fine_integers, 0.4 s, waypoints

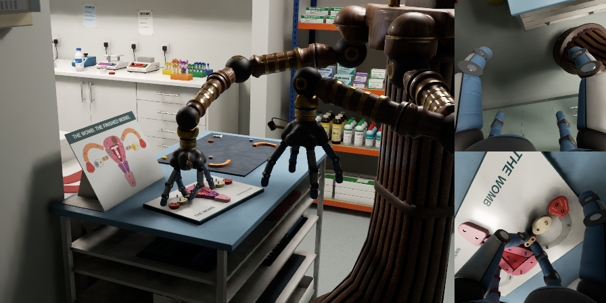R 760 -12 38, 0 -1 -100, 65 -76 0, 9, tips 0 -15 178, 126 0 171, 0 14 178, -126 0 172. L 479 432 234, 0 0 -100, -2 -100 0, 195, tips 0 110 179, 110 0 179, 0 -110 179, -110 0 179. Base. Camera 964 1904 774, -17 -94 -29, -98 17 1
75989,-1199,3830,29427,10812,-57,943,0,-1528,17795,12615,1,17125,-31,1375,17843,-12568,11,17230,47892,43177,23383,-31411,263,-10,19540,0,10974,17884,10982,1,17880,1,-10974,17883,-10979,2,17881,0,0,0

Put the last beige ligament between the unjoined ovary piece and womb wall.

76006,-1209,3843,29427,10812,-50,1460,0,-1813,17770,12577,1,17147,-39,1679,17820,-12553,11,17241,47894,43184,23378,-31403,262,-13,19540,0,10974,17884,10980,1,17880,1,-10974,17883,-10983,2,17879,3,0,-1
